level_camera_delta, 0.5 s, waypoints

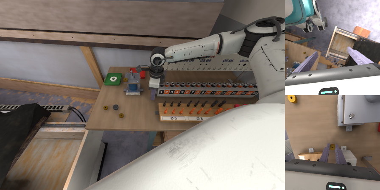R 66 460 376, 0 100 0, 21 0 98, 23. L -384 144 9, 0 100 0, -89 0 -45, 128. Base. Head -26 50. Camera 489, 0 77 64, 100 0 0

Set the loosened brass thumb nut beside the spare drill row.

R500515501500500500515 L500500500 B500500500
